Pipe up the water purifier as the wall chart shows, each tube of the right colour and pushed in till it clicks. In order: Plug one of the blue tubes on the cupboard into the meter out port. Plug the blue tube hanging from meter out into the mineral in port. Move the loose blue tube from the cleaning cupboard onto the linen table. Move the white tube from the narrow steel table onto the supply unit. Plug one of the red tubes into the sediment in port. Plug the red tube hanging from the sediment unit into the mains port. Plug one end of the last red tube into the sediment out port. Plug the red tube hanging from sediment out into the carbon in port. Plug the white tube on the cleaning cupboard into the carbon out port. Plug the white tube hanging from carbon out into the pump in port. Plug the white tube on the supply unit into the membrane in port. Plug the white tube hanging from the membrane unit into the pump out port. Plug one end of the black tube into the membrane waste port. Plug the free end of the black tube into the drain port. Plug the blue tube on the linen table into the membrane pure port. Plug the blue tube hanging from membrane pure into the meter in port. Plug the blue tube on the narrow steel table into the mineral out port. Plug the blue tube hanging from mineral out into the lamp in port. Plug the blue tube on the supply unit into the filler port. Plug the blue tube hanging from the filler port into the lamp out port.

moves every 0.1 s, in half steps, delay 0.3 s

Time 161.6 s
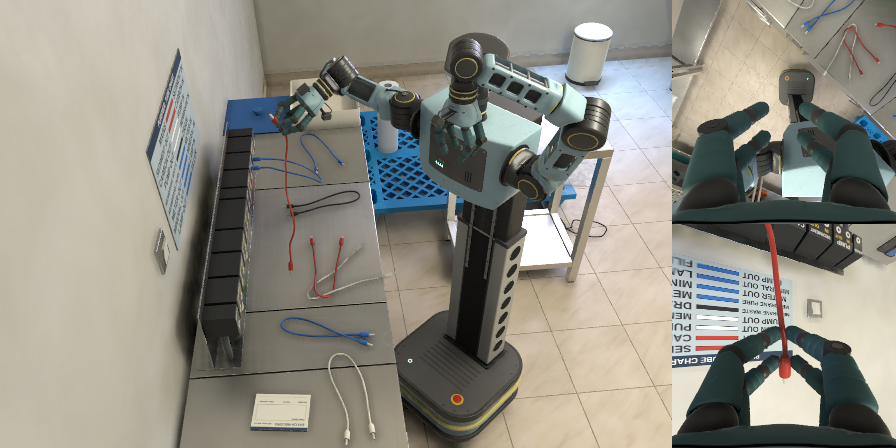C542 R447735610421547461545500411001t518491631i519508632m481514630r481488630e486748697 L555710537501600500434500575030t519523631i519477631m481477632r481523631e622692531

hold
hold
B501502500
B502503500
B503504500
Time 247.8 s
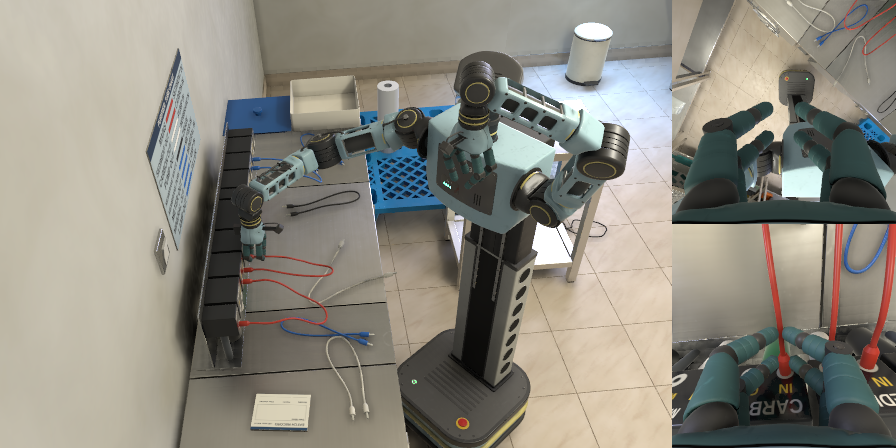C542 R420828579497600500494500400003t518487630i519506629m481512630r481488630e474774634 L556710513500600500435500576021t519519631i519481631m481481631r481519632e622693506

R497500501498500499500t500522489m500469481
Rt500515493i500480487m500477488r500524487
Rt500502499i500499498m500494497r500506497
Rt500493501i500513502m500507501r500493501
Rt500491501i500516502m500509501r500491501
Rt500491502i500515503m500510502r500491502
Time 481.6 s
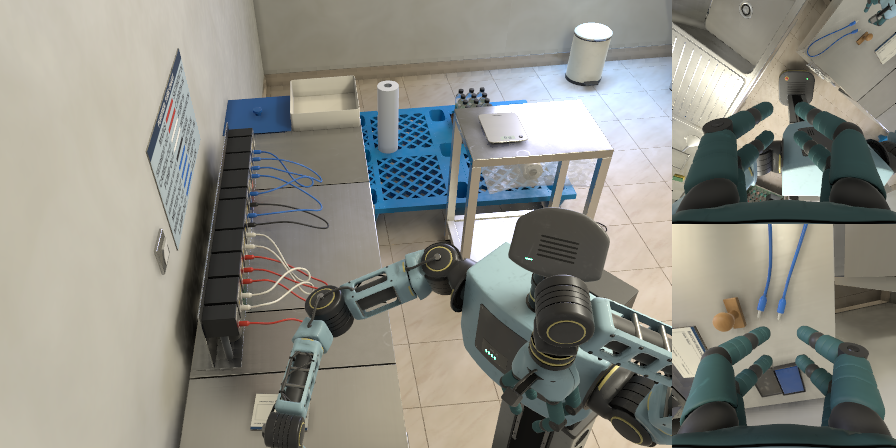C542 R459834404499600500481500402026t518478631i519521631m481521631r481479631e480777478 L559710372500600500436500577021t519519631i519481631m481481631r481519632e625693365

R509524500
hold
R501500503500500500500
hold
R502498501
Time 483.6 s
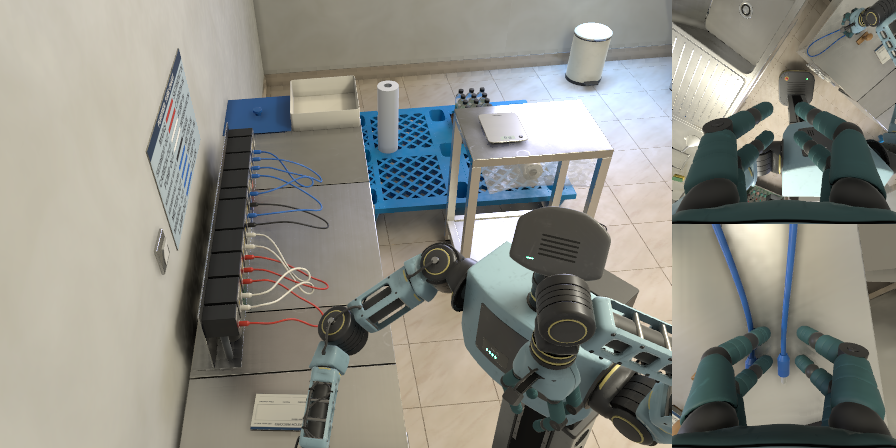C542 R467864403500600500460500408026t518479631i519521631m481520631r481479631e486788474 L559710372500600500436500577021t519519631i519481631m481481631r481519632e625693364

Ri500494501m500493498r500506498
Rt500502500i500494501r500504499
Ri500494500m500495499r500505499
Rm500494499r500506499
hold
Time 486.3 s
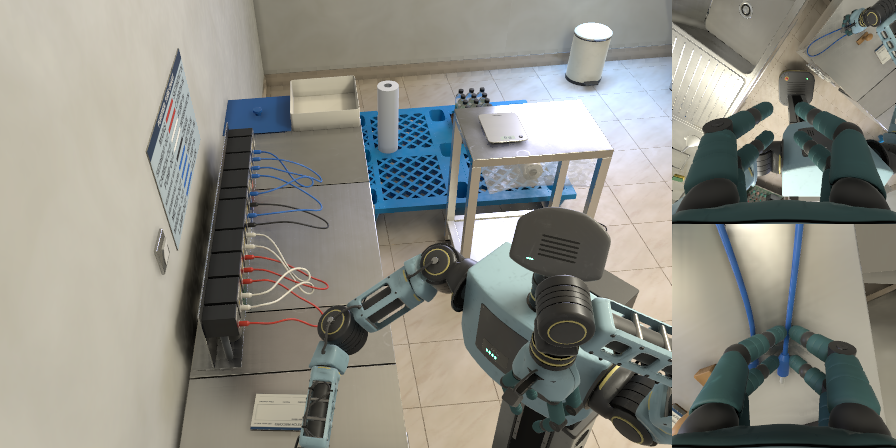C542 R467861402500600500461500408001t519495632i519513632m481513630r481488630e486788474 L559710372500600500436500577021t519519631i519481631m481481631r481519632e625693364

R541348454503456511500e487438454
R541350447504440514500
R539352446504432518500
R537350450501430523500
R533346457498434529500
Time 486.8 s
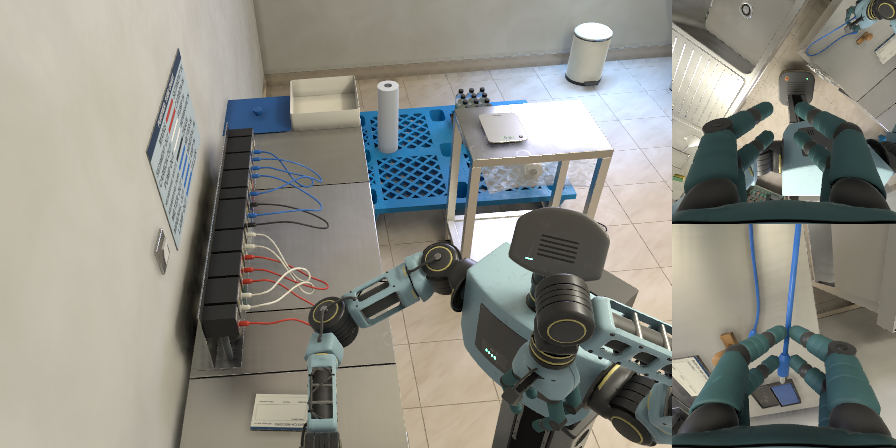C542 R474830394495600500482499402001t519496632i519513632m481513630r481488630e481778471 L559710372500600500436500577021t519519631i519481631m481481631r481519632e625693365

R525344471492444535500
R518342485488456542500e493410492
R513342493484466546500e492400510
R507340499479470546500e494404515 Le496502500
R506342501478470545500e498420520
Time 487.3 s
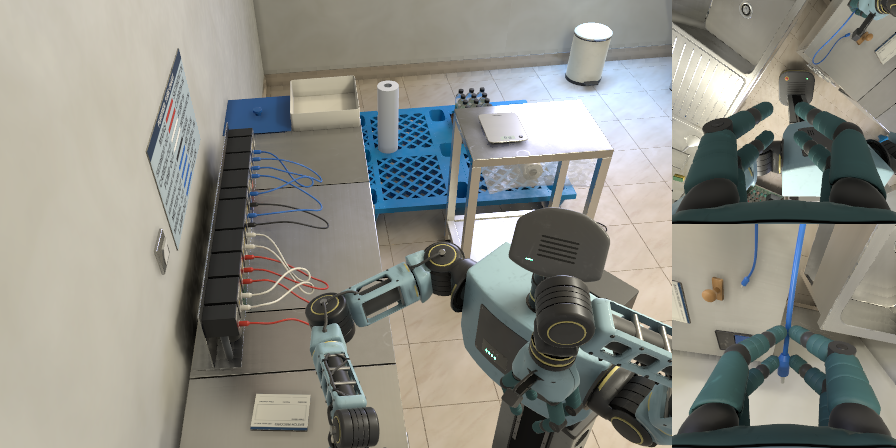C542 R480796384475596492531500405001t519496632i519513632m481513630r481488630e481763461 L559710372500600500436500577021t519519631i519481631m481481631r481519632e625693364

R504340500476472544500
R506344501473472545500
R504344500470472543500
R504344500468472542500
R503344504467472539500
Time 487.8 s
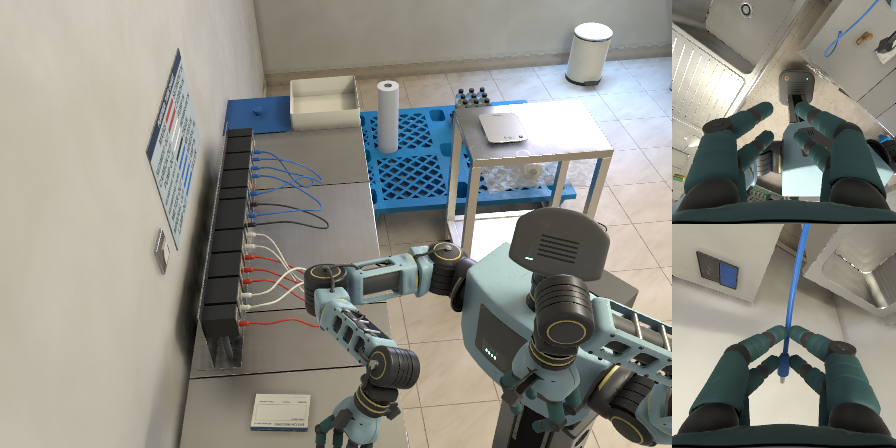C542 R481760382448579468553501415001t519496632i519513632m481513630r481488630e480743465 L559710372500600500436500577021t519519631i519481631m481481631r481519632e625693364

R498352524466474536500e496468557
R493370553469476531500e490480579
R485410597477484521500
R478452632487494511500
R472480654
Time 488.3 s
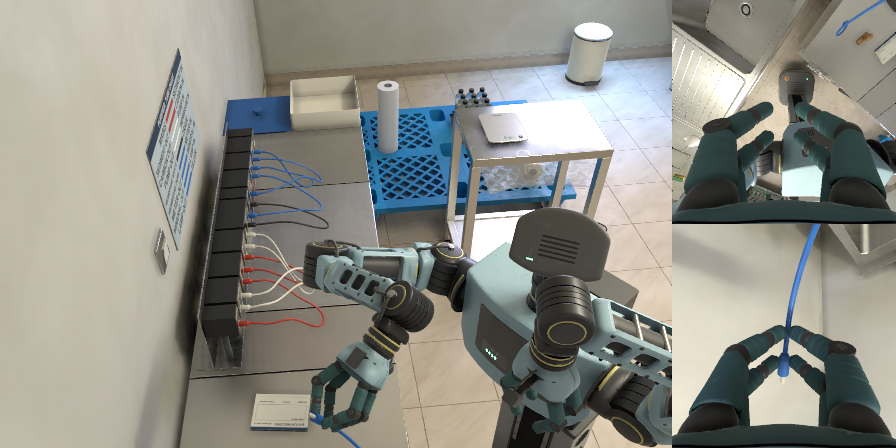C542 R481725383437549440570501428001t519496632i519512632m481513630r481488630e480733473 L559710372500600500436500577021t519519631i519481631m481481631r481519632e625693364

R469492659499502502500
R471496660500504500500
R472496658500504500500
R473496656
R472496658500504500500
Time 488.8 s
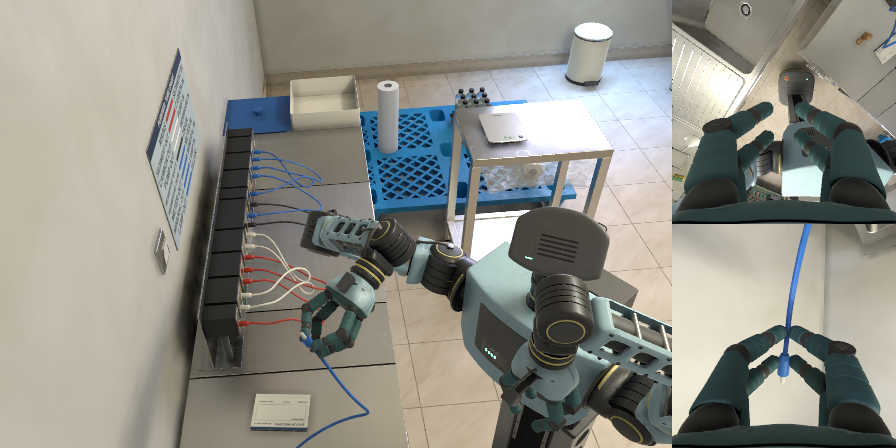C542 R476715413437538433573501432001t519496632i519512632m481513630r481488630e479736501 L559710372500600500436500577021t519519631i519481631m481481631r481519632e625693364

R474500659503510499500
R475504657505520496500
R475514653508538490500e587530578
R474522650509554487500
R473532647512568482500
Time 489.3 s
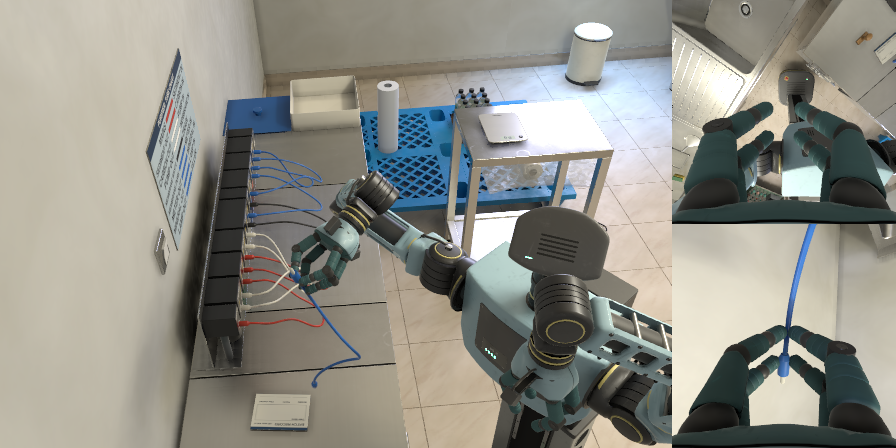C542 R470714449434537435570501429000t519496632i519512632m481513630r481488630e496746535 L559710373500600500436500577021t519519631i519481631m481481631r481519632e625693364

R473536643512574479500
R476532626509570480500
R482526602504558484500e529494514
R492516564503538490500e520492509
R499508531e514488503
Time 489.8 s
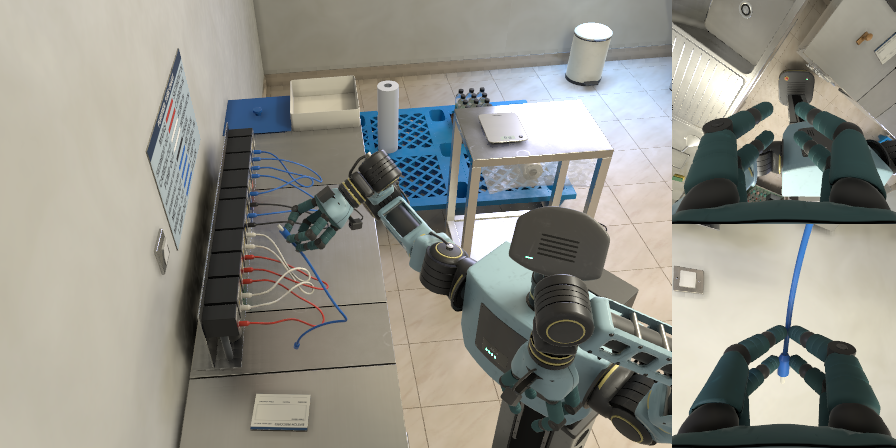C542 R464720483418549471533500406000t519496632i519512632m481513630r481488630e512751548 L559710372500600500436500577021t519519631i519481631m481481631r481519632e625693364

R502502508502508496500
hold
hold
hold
hold
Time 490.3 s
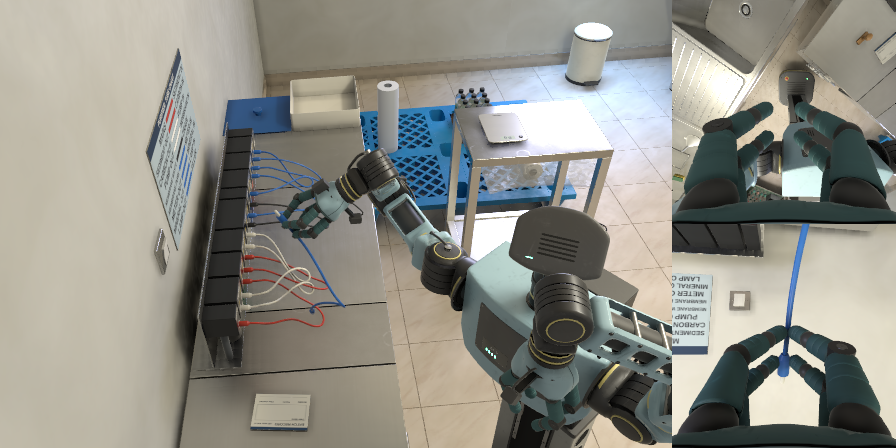C542 R462723495416554490512501401000t519496631i519512632m481513630r481488630e517750550 L559710373500600500436500577021t519519631i519481631m481481631r481519632e625693364

B499499500
B497496500
R504498502 B494492500
B490488500
B487484500
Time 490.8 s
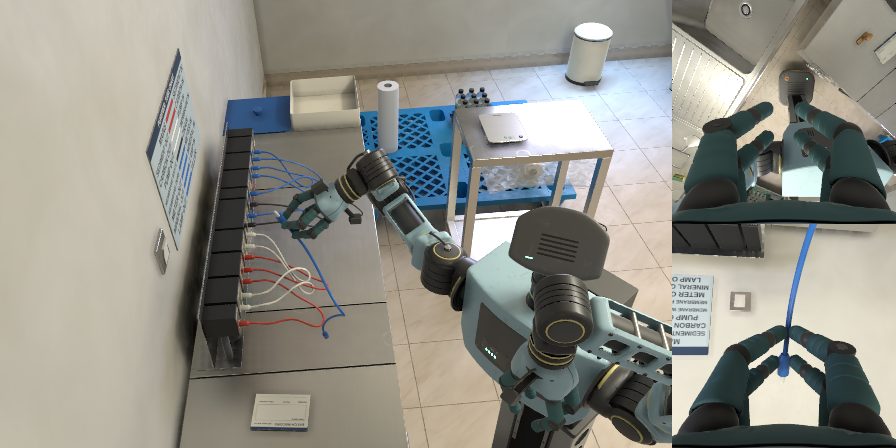C542 R462723495417554490512501401000t519496631i519513632m481513630r481488630e517750550 L559710373500600500436500577021t519519631i519481631m481481631r481519632e625693365

B484480500
B481477500
B478473500
B476469500
B473466500
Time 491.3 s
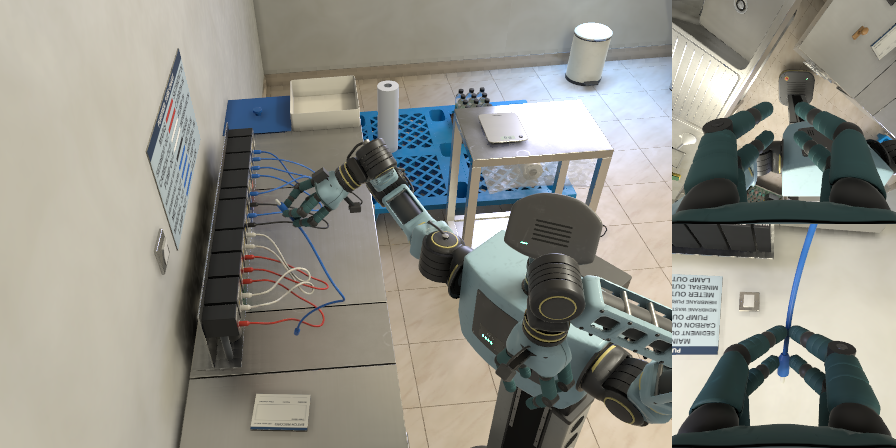C542 R462723506417554490512501401001t519496631i519513632m481513630r481488630e517750560 L559710383500600500436500577021t519519631i519481631m481481631r481519632e625693374

B470463500
B467460500
B465457500
B464455500
B462453500
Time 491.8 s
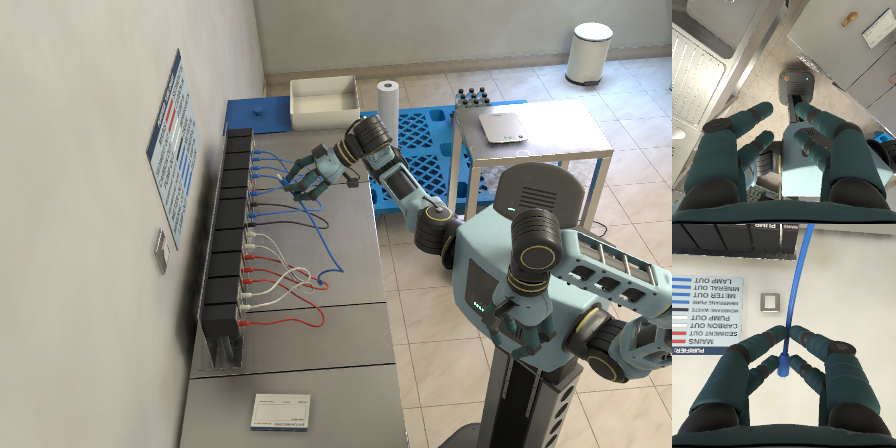C542 R461723529417554490512501401001t519496631i519513632m481513630r481488630e516750582 L558710407500600500436500577021t519519631i519481631m481481631r481519632e624693397

B460450500
B458448500
B457447500
B456446500
B455444500
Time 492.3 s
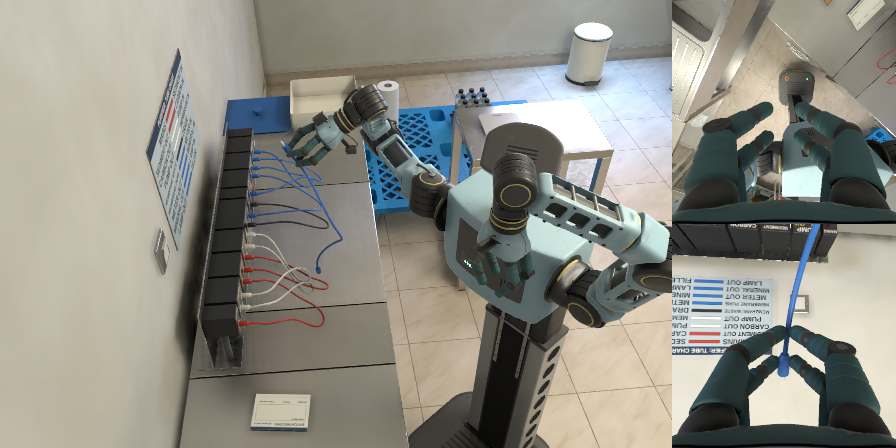C542 R461723563417554490512501401001t519496631i519513632m481513630r481488630e516750615 L558710441500600500436500577021t519519631i519481631m481481631r481519632e624693429

B454443500
B454443500
B454443499
B454443499
B454444500
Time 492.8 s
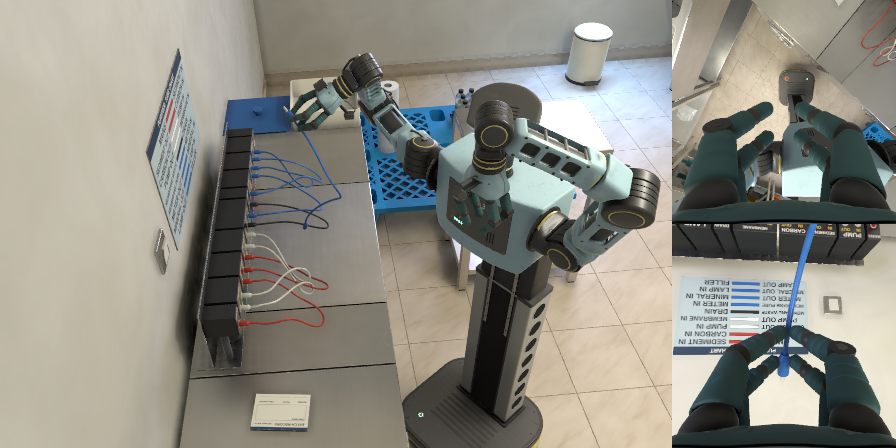C542 R460723603417554490512501401001t519496631i519513632m481513630r481488630e515750654 L558710481500600500436500577021t519519631i519481631m481481631r481519632e623693469

B455444501
B456445500
B457446500
B457447500
B459449500
